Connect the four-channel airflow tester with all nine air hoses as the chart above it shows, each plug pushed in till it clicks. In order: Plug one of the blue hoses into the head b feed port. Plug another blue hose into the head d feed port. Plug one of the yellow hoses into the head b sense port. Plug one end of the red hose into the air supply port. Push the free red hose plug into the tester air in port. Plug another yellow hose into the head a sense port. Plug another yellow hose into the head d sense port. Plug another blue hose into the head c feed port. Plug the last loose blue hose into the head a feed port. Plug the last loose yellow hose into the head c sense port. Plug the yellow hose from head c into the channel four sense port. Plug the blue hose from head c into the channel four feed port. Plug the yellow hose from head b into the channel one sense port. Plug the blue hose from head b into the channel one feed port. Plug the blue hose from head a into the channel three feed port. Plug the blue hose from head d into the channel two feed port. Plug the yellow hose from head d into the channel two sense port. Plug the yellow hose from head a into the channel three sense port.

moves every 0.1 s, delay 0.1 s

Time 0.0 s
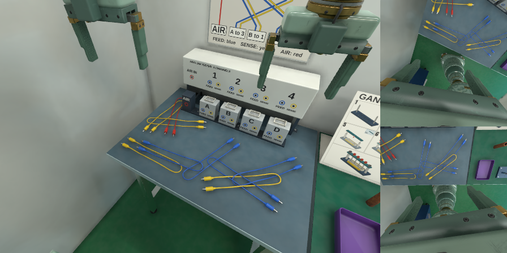C544 R549549322500600499595500470110e595500267 L463542340500600501595500470110e402508306 E517544

hold
R500500499 L500500499 B501501499
B503504498
B507507495
L499500501 B510511493
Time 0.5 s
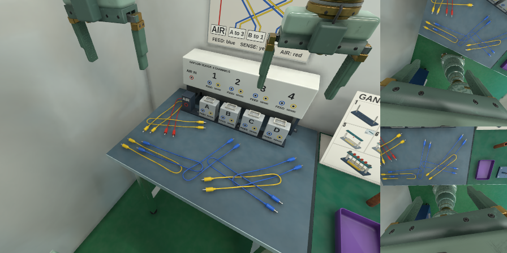C544 R549549322500600499595500470110e595500267 L462542340500600501596500470110e402508306 E517544

B513515491
B516518488
B519520487
B521523485
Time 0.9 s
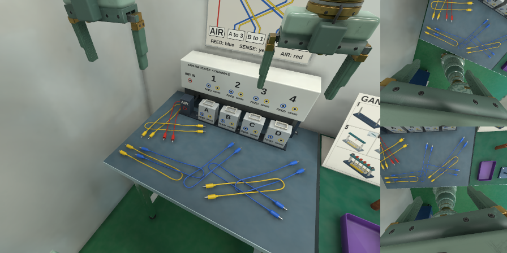C544 R549549322500600499595500470110e595500266 L463542340500600501596500470110e402508304 E517544

B524526483
B525527483
B525527483
B526529481
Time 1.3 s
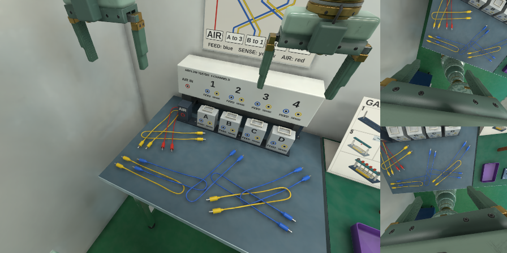C544 R549549322500600499595500470110e596500266 L463542340500600501596500470110e403508303 E517544

B527529481
B526528482
B525527482
B524526483
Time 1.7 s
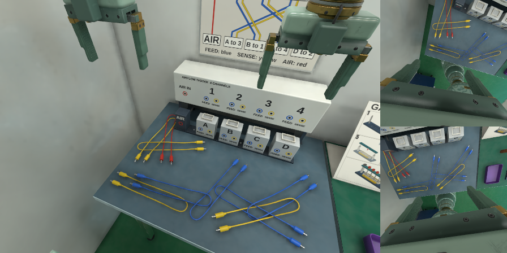C544 R549549322500600499595499470110e596500265 L463542340500600501596500470110e403508303 E517544

B523525484
R500499500 B520523486
B518520487
B515516489
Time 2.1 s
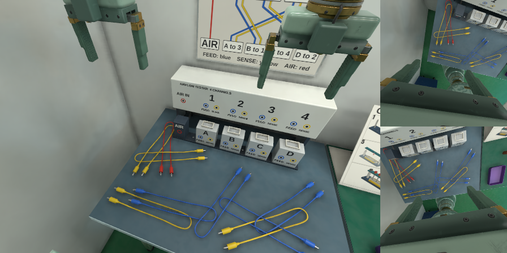C544 R549549323500600499595499470110e595500267 L463542340500600501596500470110e402508305 E517544

B512513491
B509510494
B506507496
hold
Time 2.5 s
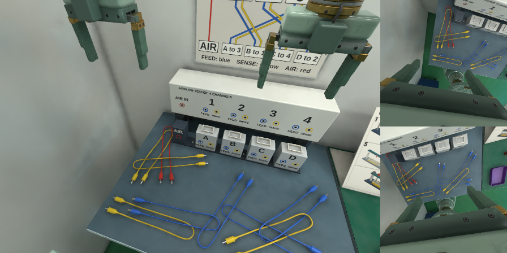C544 R549549323500600499595500470110e595500266 L463542340500600501596500470110e402508305 E517544

hold
hold
hold
hold
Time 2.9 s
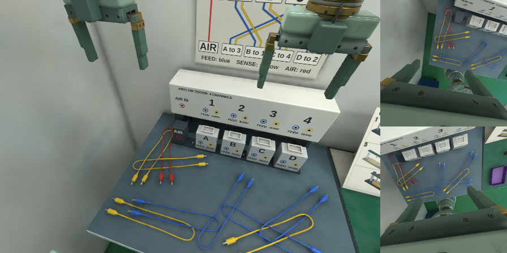C544 R549549323500600499595500470110e594500267 L463542340500600501596500470110e402508306 E517544

hold
R500505500e500504501 L500505500e500501499
R501513500e501512502 L501513500e500505498
R501522501e503520504 L501521501e500512499
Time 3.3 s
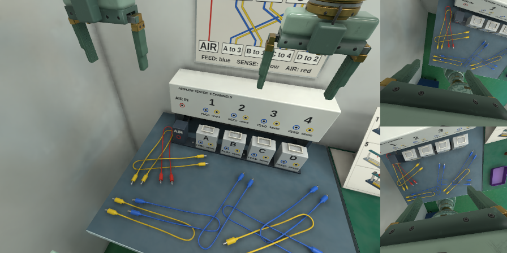C544 R549549322500600499595500470110e595500267 L462542340500600501596500470110e402507305 E517544

R500526501e505523504 L500526501e499517500
R499527500e505524505 L500527500e498519501
R499524499e505523505 L500524499e498519501
R500520499e504521504 L500520499e499516500
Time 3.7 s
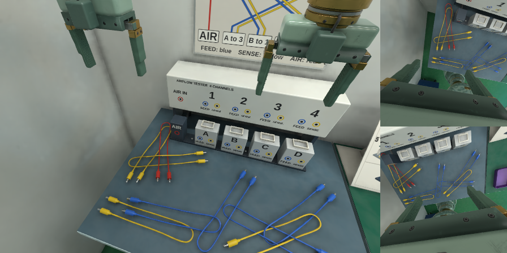C544 R548551319500600499595499470110e595499265 L462544336500600501596500470110e400504302 E517544

R500517498e504519503 L499517498e499512498
R500511498e503515502 L499511498e500507496
R500503498 L499503498e501500496
R499499498 L500499498
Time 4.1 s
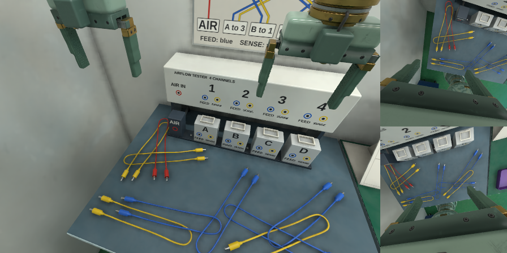C544 R547549315500600499595499470110e596499263 L460542333500600501596500470110e398501297 E517544

hold
hold
hold
R518509495503500499460 L494519507504500499460
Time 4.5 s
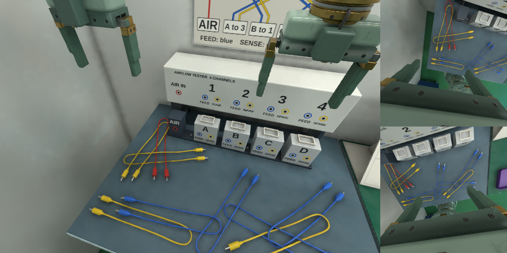C544 R547549315500600499595500470110e596499263 L460542332500600501596500470110e399500297 E517544

R536517489505500498460 L488538513509500497460
R542521486506500498460 L487544515511500496460
R542521486506500498460 L486544516511500497460
R542520487506500498460 L486544516511500497477
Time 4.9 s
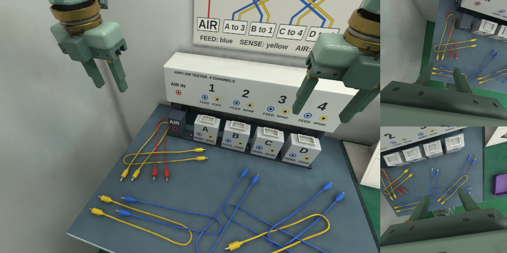C544 R561556311503600507595500470052e607503256 L456557338504599513596500470034e391511297 E517544

R542520487506500498489 L486544515512501496500
R542520487506500498500 L486544515512501496500
R542520487506500498500 L486541514511500497500
R541521487506501498500 L492525509507500498500
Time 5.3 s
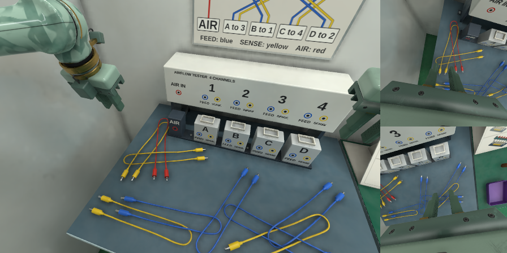C544 R580565306505599516596500471026e621510242 L450576345509595529595500470026e383525294 E517544

R542521486506501498500 L497508503
R543520486507500497500
R542520486506500497500
R541520487506500498500
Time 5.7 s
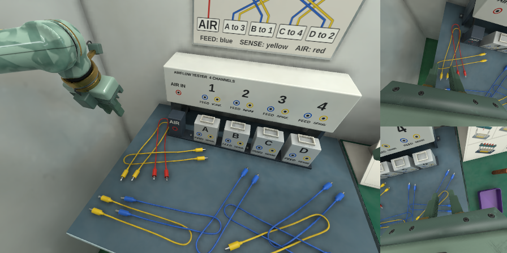C544 R598574300508596526595500470026e631520226 L448580347510594533595500469026e380529292 E517544

R538519488506500498500
R525512492
hold
hold
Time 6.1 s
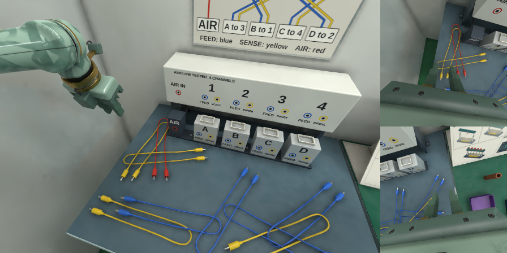C544 R611581296509594532595501470026e634529212 L448580347510594533595500470026e380529293 E517544

hold
hold
hold
hold
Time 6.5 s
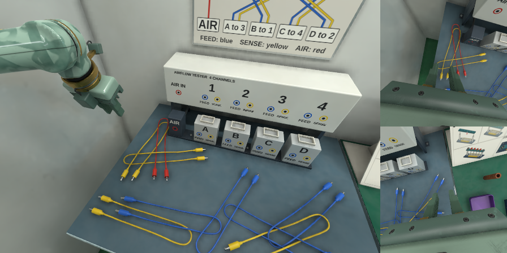C544 R611581296510594532595500470026e634529212 L448580347510594533595500470026e380529292 E517544

hold
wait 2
E492507
E470525
E445547
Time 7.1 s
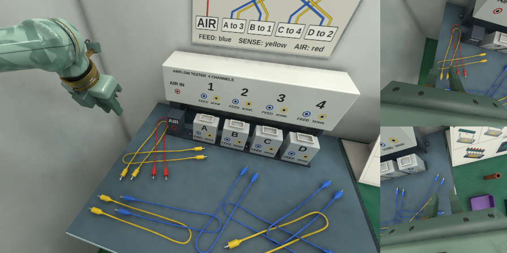C545 R609580298509594532596500472026e635528215 L446580346510594533596500471026e379529290 E516545

E433557
E443549
hold
hold
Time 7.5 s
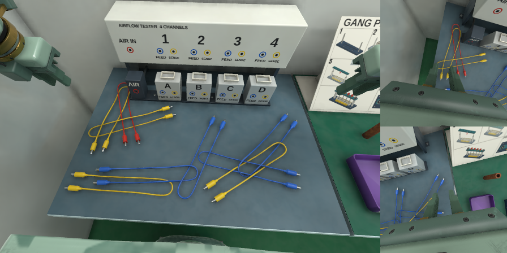C557 R589576326501594533600500496026e634524251 L419576332501594534600500496026e368525262 E502557

hold
hold
hold
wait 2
R483511502501503500500
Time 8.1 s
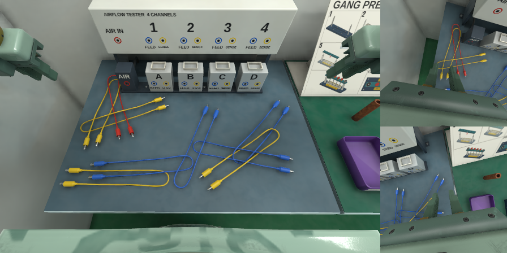C559 R586576329500594534600500500026e633524256 L416576330500594534600500499026e367524258 E500559

R465522504501506500500
R456527505500508500500
R456526505500508500500e476494542
R457526504500507500500
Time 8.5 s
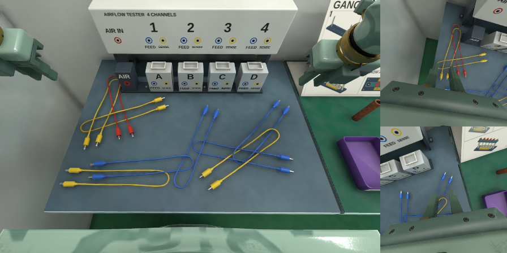C559 R572585331504594534600500490026e628522267 L416576330500594534600500499026e367524258 E500559

R458526503500507501500
R458526504500507501500
R457526505501507501500
R457526504501508501500
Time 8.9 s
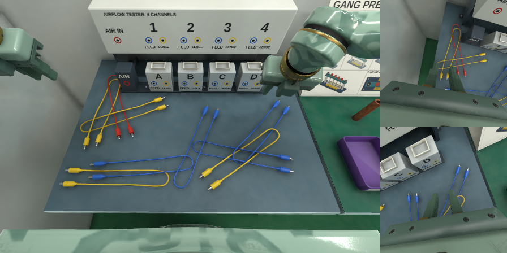C559 R554596333507594533598499480026e615523285 L416575330500594534600500499026e367524258 E500559

R458525504500508500500
R457526504500507500500
R457526505501507501500
R458526504501507501500
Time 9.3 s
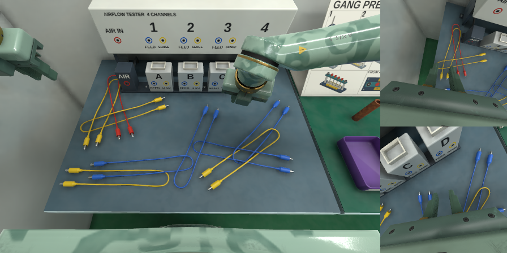C559 R535608335511594532595499469026e597529299 L416575330500594534600500499026e367524258 E500559

R460524504500507500500
R475514503
R491504501501501501500
hold
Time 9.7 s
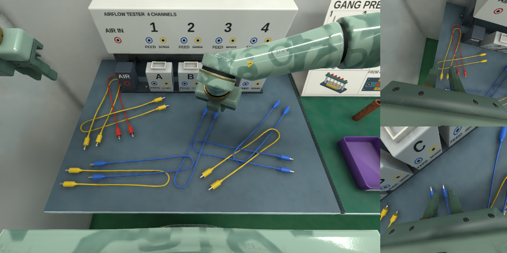C559 R522616336514594531592499461026e581536306 L416576330500594534600500499026e367524258 E500559

hold
hold
R500499500
hold
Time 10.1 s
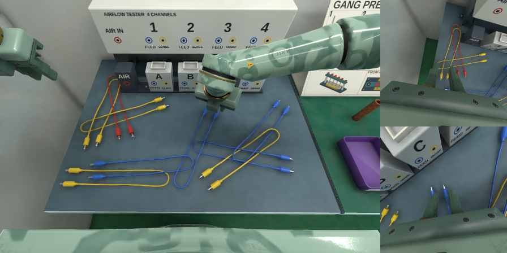C559 R522616336513594531592500461026e581537306 L416575330500594534600500499026e367524258 E500559

R501498500
hold
hold
hold
R501510499
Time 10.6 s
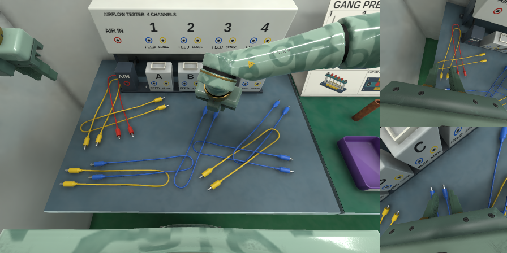C559 R522616337513594531592500461026e581536306 L416575330500594534600500499026e367524258 E500559

R501520499
R501520500
R501516500
R500511500
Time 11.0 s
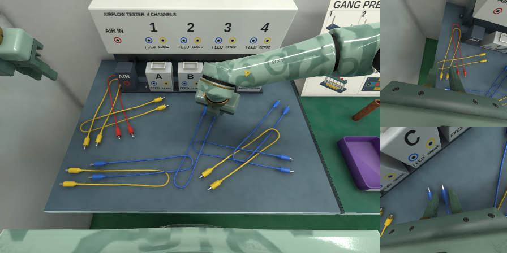C559 R522622336513594531592500461026e580540306 L416575330500594534600500499026e367524258 E500559

R500508499
R500504499
hold
hold
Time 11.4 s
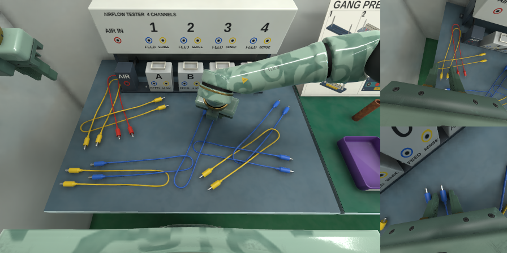C559 R522626336513594531592500461026e579543306 L416575330500594534600500499026e367524258 E500559

hold
hold
R500500500500500500474
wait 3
R500490499
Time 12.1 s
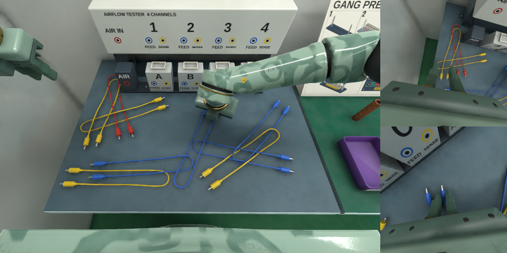C559 R522626337513594531592500461012e579543306 L416575330500594534600500499026e367524258 E500559

R500475499500498500500
R498462500500494500500
R494454501500490500500
R482459503500488499500
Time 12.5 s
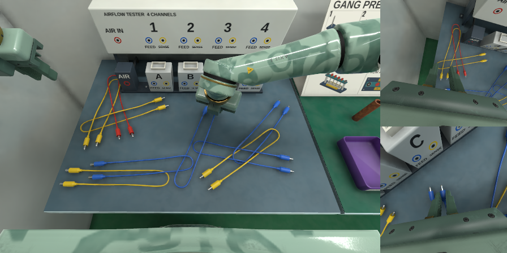C559 R522617336511594532594500465012e581536306 L416575330500594534600500499026e367524258 E500559

R465475506500488499500e477489505
R454493509500487500500 L500500500
R451508512500487500500
R460519519500488501500
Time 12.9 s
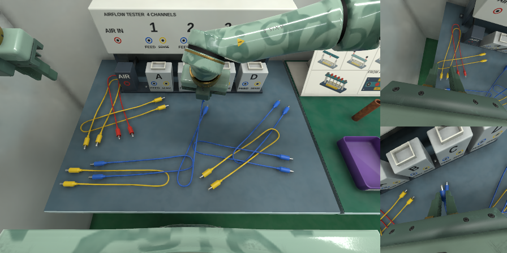C559 R509605339506594533599500483012e573530307 L416575330500594534600500499026e367524258 E500559

R472526529501489501500
R485522526501492501500
R495511513
hold
